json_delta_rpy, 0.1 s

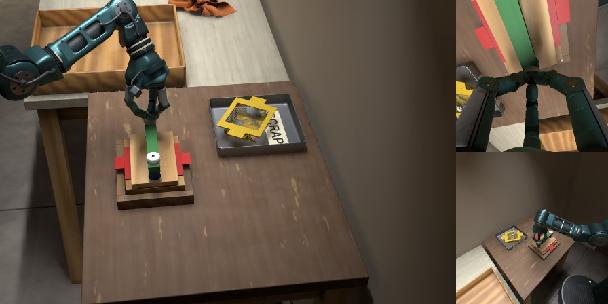R 567 -81 133, 1 1 -100, -16 99 0, 9, tips 0 -14 153, 11 6 151, -11 6 152. Base. Camera -142 -1124 1061, 52 56 -64, 75 -66 2

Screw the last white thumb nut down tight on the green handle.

{"arm": {"rotation": {"roll": -0.1, "pitch": -0.1, "yaw": -11.3}, "grip": 0.08}}
